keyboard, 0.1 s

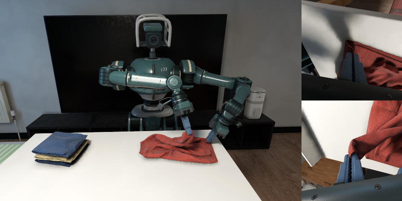R 152 376 677, 25 87 -43, -10 47 88, 3. L 283 488 800, -37 90 24, -13 21 -97, 2. Base. Camera 1373, 0 33 94, 100 1 0

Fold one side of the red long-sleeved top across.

R> f7 s5 k1 x2 L> f1 s1 x2
